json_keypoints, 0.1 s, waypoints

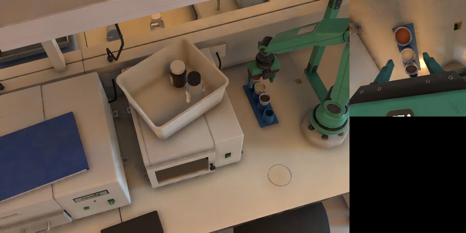R 199 -218 126, 0 0 -100, -100 0 0, 78. Camera 681 640 1478, -7 -51 -86, -96 26 -8
{"arm": {"points": [199.7, -217.8, 245.8, 248.4, -217.7, 125.6, 150.4, -217.3, 125.9]}}

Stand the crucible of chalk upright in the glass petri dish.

{"arm": {"points": [199.9, -217.4, 222.2, 248.6, -217.3, 102.1, 150.6, -217.0, 102.3]}}
